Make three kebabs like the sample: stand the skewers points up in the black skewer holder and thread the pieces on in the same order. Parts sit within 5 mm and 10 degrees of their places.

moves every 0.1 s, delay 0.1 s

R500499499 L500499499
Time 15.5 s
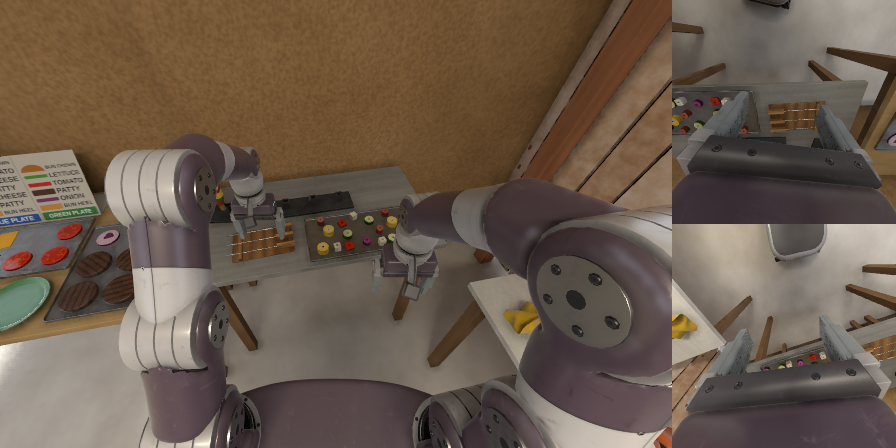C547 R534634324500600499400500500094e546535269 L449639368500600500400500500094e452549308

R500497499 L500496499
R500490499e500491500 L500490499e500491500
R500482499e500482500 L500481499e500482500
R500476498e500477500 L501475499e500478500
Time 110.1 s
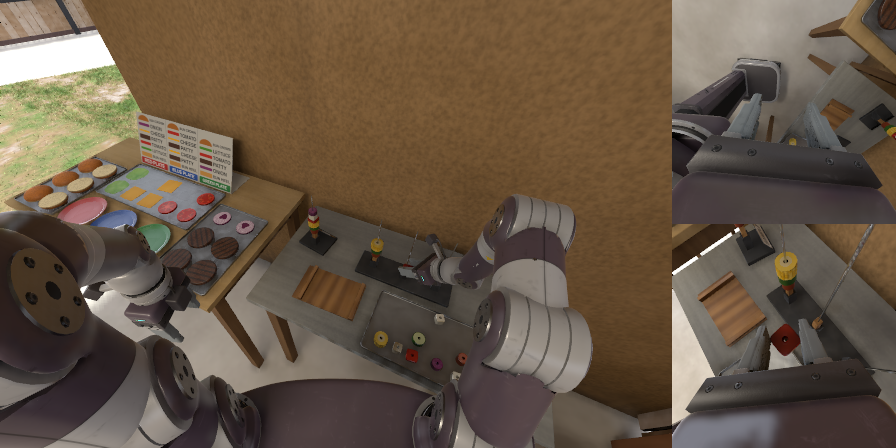C547 R554679371458572555579500561042e570572316 L423634305500600500509500600060e452533261

R481458530500506501500
R482460529500506500500
R483465527500505500500
R485472523501503500500
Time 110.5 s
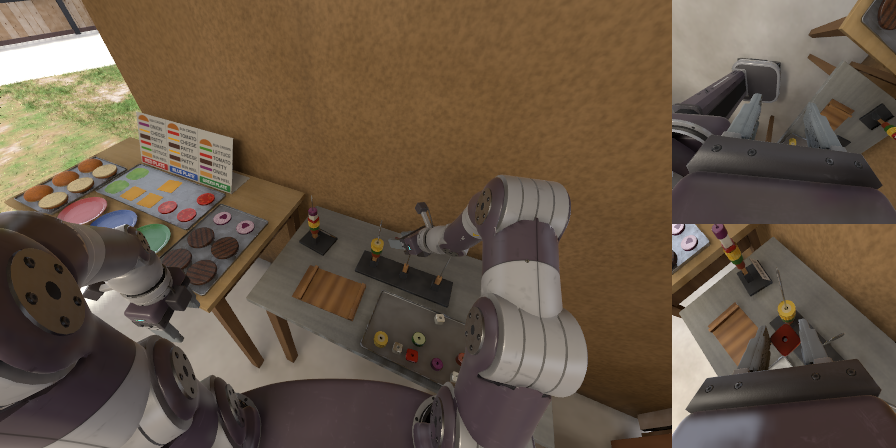C547 R546662384464572559585500553042e560562313 L423634305500600500509500600060e452533261

R490481517501502500500
R494489511
R497495505
hold
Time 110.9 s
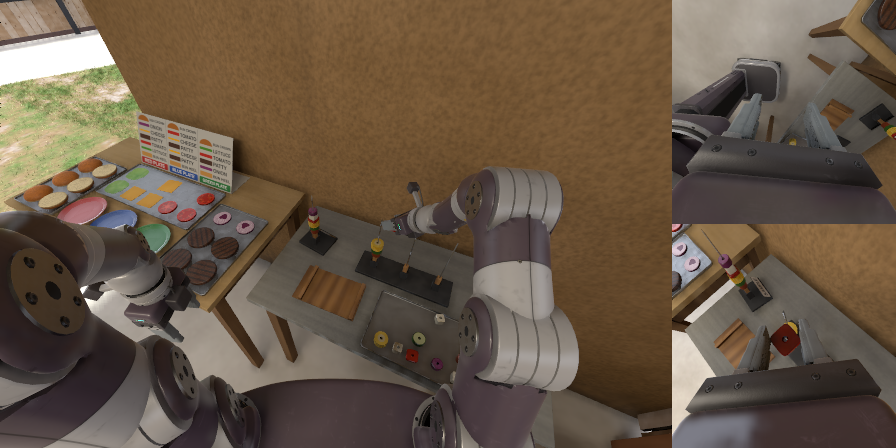C547 R542654393466572560587500550042e556559313 L423634305500600500509500600060e452533261

hold
hold
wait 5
R501498498
hold
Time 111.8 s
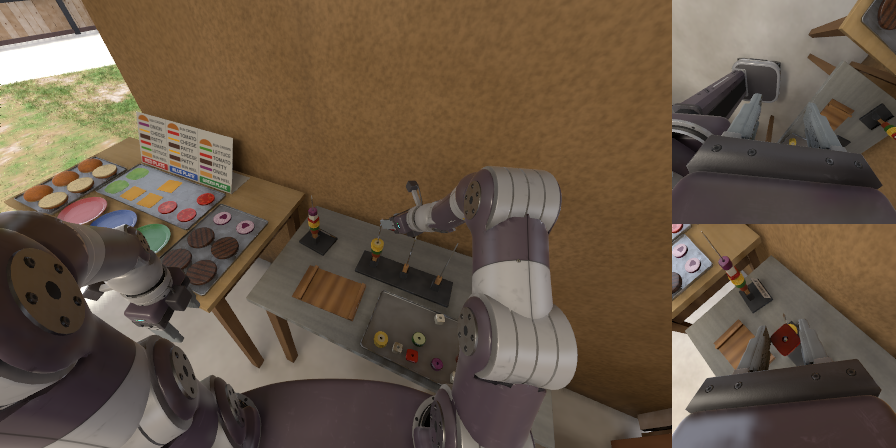C547 R541654393466572560587500550042e555559313 L423634305500600500509500600060e452533261

hold
hold
R497500505
R493500511
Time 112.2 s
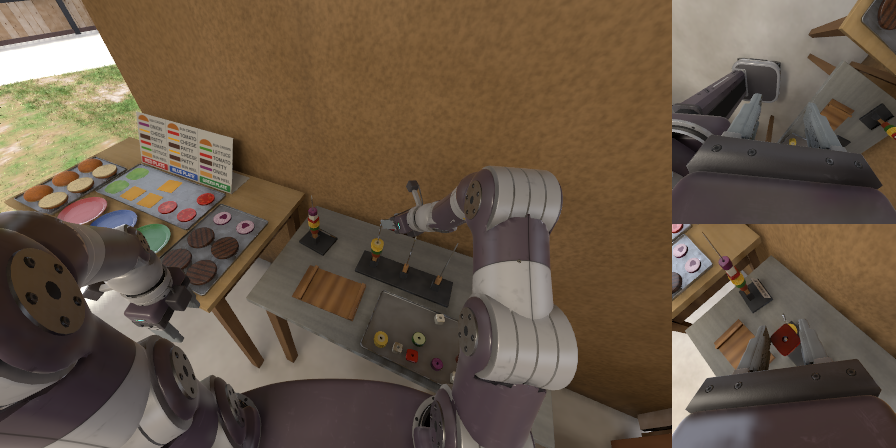C547 R541653393466572560587500550042e555559313 L423634305500600500509500600060e452533261

R489500518
R487500522500500501500
R490503518
R494505510
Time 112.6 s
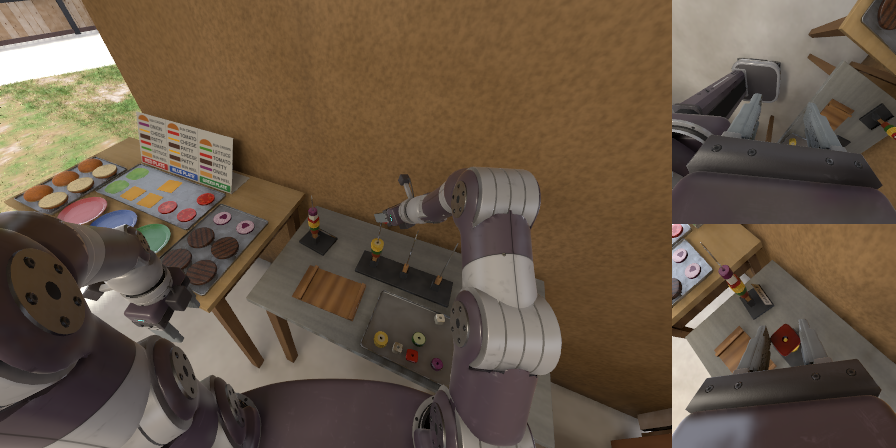C547 R537654401465572560587500550042e553562317 L423634305500600500509500600060e452533261

R498508503
R500513500500499500500
R501525499
R501539500
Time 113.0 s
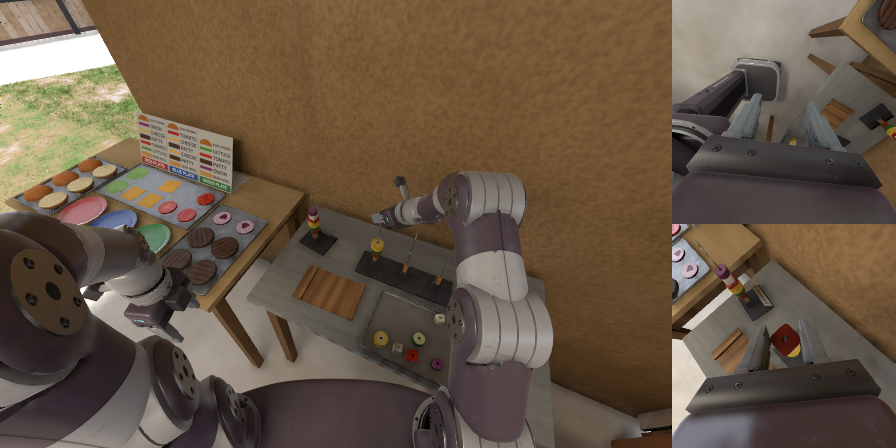C547 R536659403465572560586500551042e553566321 L423634305500600500509500600060e452533261

R501548501
R501551500
R501544499501501500500
R500534498
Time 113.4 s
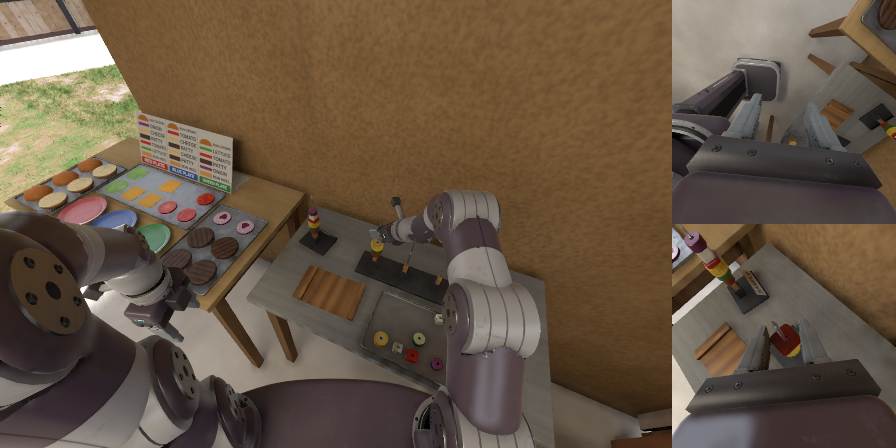C547 R536680403464572559586501551042e554580327 L423634305500600500509500600060e452533260

R500519498
R500507498500500500513
hold
R500500499
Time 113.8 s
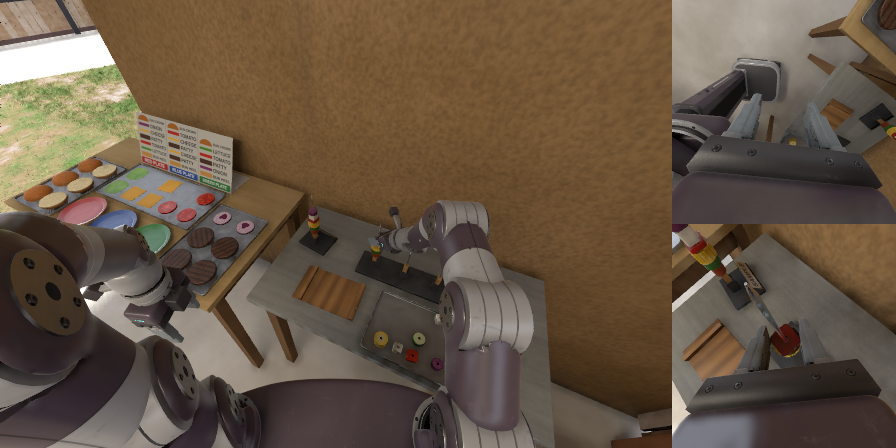C547 R536688403465572560586501550042e554588329 L423634305500600500509500600060e452533260

hold
hold
hold
R501499498
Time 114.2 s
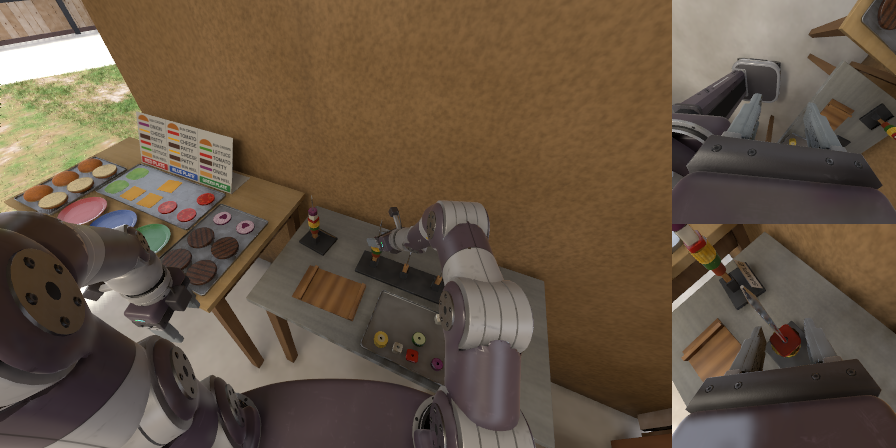C547 R536688403465572559586501550055e554588329 L423634305500600500509500600060e452533260

R503498495
R506497490
R511496481
R516497471
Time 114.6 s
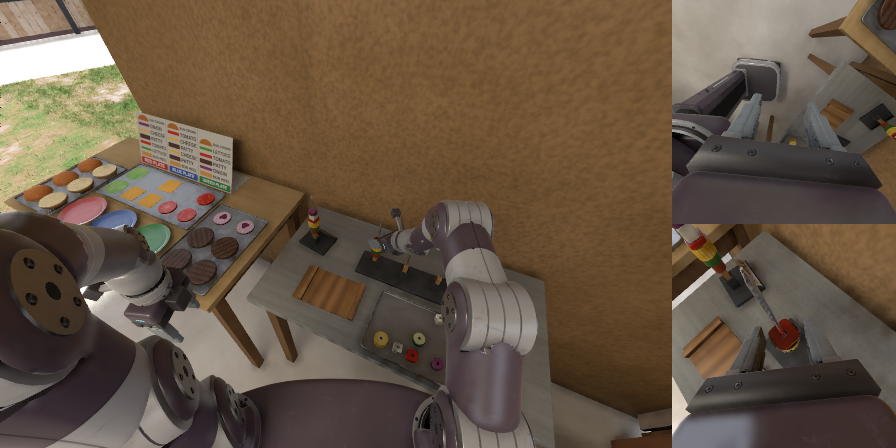C547 R537687400465572560586501550055e555587329 L423634305500600500509500600060e452533260

R521500463
R526503458500499500500
R530509457500498500500
R532514458500496500491
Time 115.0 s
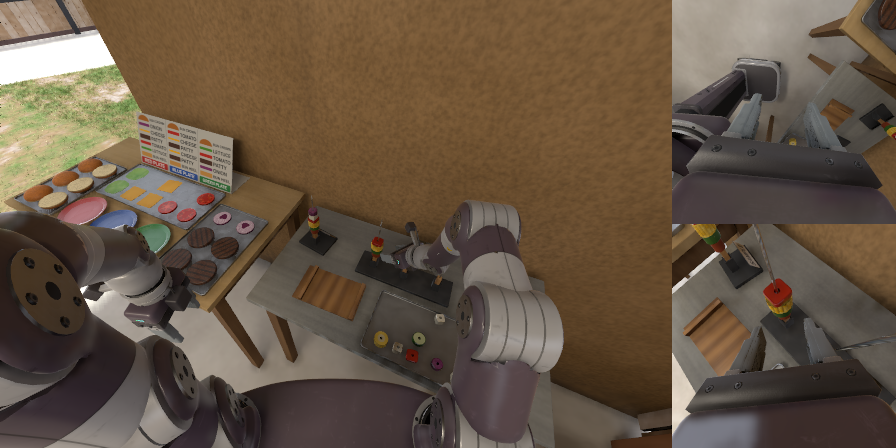C547 R547688385464572560586501551055e561583323 L423634305500600500509500600060e452533261

R535519461500495499500
R536521463500494499500
R537521463499494500500e541516492 Le500500500
R537521463499494500500
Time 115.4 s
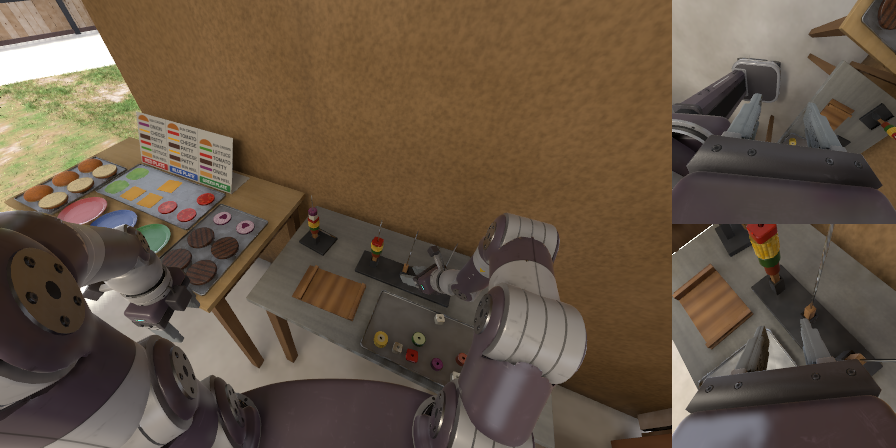C547 R562696369460572557582500557046e575586318 L423634305500600500509500600060e452533261

R537521464500494500500
R536521465500494499500
R533519467499494499500
R528516471499495499500
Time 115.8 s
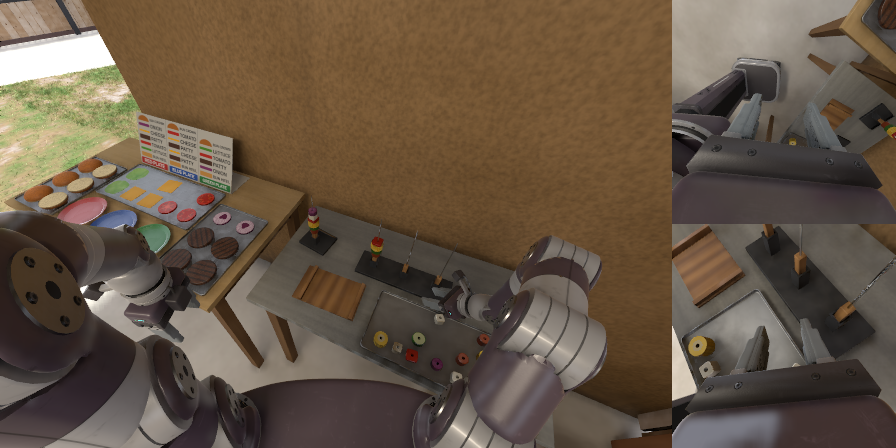C547 R577705354455572553576500565046e592594312 L423634305500600500509500600060e452533261

R520511480
R512507488500498500500
R505503494
hold
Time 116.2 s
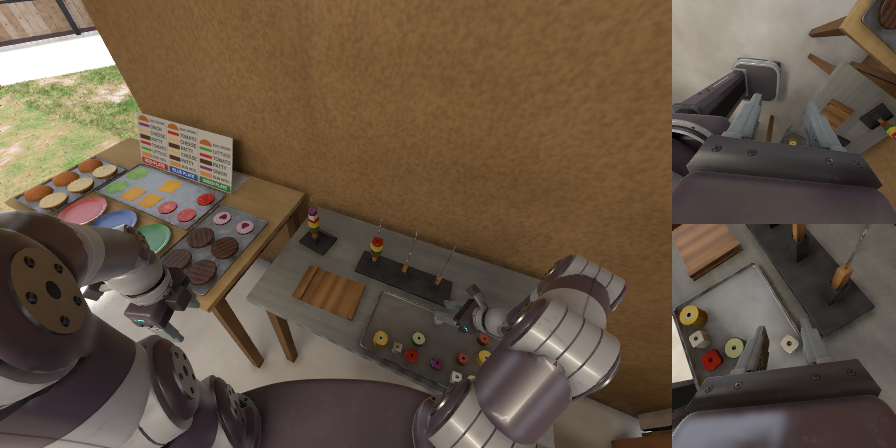C547 R585709346452571551573501568046e601600306 L423634305500600500509500600060e452533261

hold
hold
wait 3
R499499500
hold
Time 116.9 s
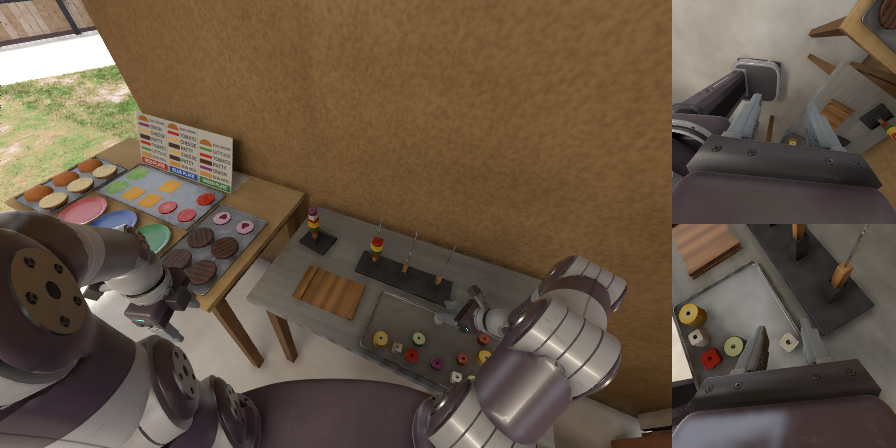C547 R585709346452572551573501568046e602600306 L423634305500600500509500600060e452533261

R499499500
R499499500
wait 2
R499506499500501499500
R499514500
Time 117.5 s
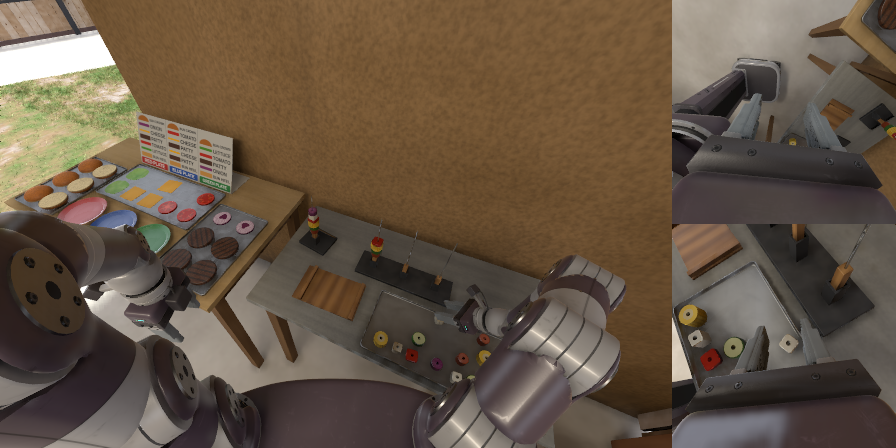C547 R585710347453572551573500568046e601600306 L423634305500600500509500600060e452533261

R500521500500501500500
R500524500500501500500
R500519499
R500510499
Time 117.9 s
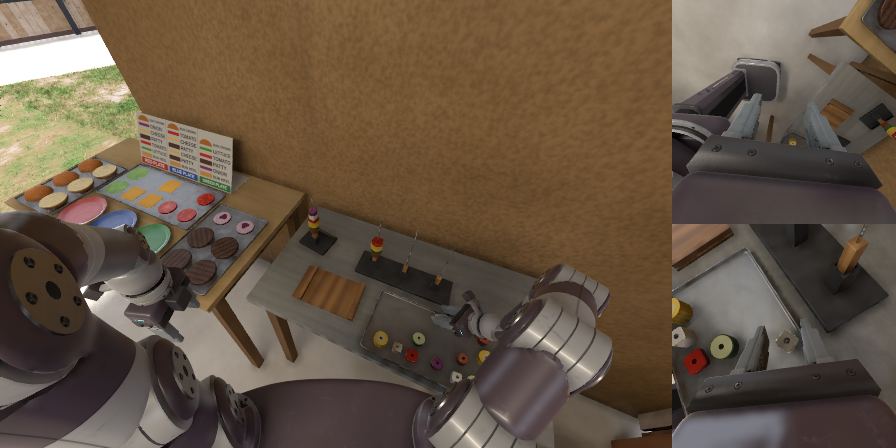C547 R585719347453572551574501567046e602608307 L423634305500600500509500600060e452533261

R500504499
hold
hold
R499499499500501499483
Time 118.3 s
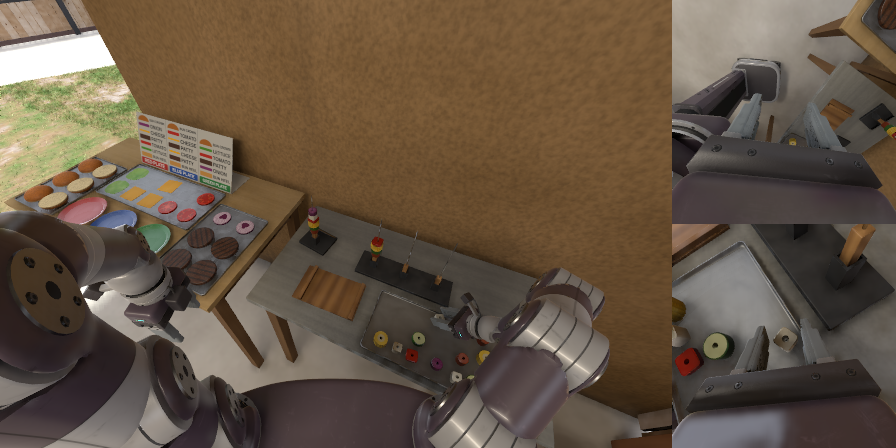C547 R585721347454572551574500567046e602611307 L423634305500600500509500600060e452533261

hold
hold
R500499500
hold
